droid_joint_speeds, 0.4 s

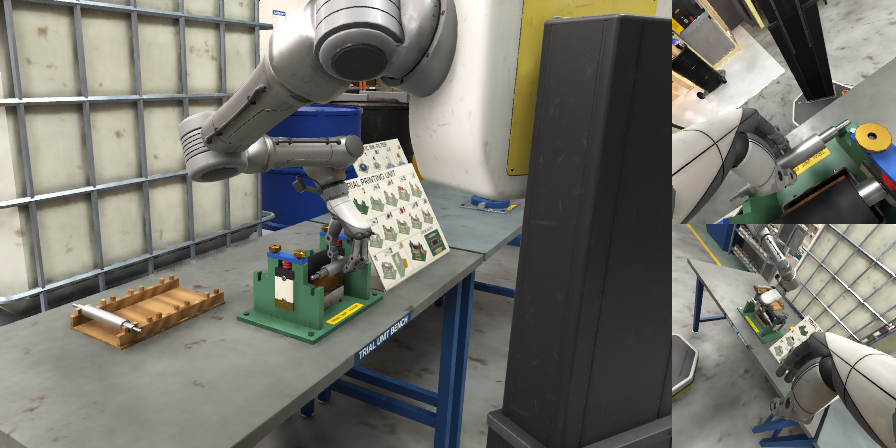R joints -24 79 27 129 103 -65 -31, 408 -454 347, 0 0 -100, 57 82 0, 32, tips 15 26 134, 26 74 136, 7 75 136, -11 43 71. L joints 57 28 -70 93 87 -81 -78, 526 26 126, 16 12 -98, 85 49 20, 18, tips 16 -33 134, 25 -67 135, 7 -67 135, -11 -47 60. Torso joints 875. Base. Camera -534 568 539, 86 -43 -26, -44 -90 2

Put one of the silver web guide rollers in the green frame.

[0.00, 0.00, 0.00, 0.00, 0.00, 0.00, 0.00, 0.69, 0.000, 0.000, 0.000, 0.000, 0.000, 0.000, 0.000, 0.000, 0.000, 0.000, 0.000, 0.000, -0.01, -0.02, -0.01, -0.04, -0.01, 0.01, -0.02, 0.98, 0.000, -0.004, -0.001, -0.002, 0.001, 0.000, 0.000, 0.000, 0.000, 0.000, 0.000, 0.000, 0.000, 0.000, 0.000, 0.000]
